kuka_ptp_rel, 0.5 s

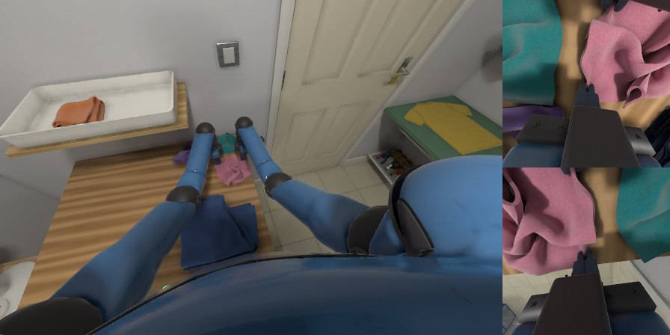R joints -9 37 61 4 -98 -81, 637 -114 777, -2 7 -100, 100 1 -2, 5. L joints -18 43 51 4 -93 -70, 641 22 779, -2 -7 -100, -100 -3 2, 3. Torso joints 597. Base. Camera 99 -18 1510, 53 -14 -84, -26 -97 0

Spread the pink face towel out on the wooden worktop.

R: PTP_REL {A1 0.23, A2 -7.76, A3 17.98, A4 -2.09, A5 -1.40, A6 -0.20}
R: GRIP(2.8)
L: PTP_REL {A1 -2.28, A2 -7.70, A3 18.63, A4 -3.85, A5 -3.19, A6 0.81}
L: GRIP(0.4)
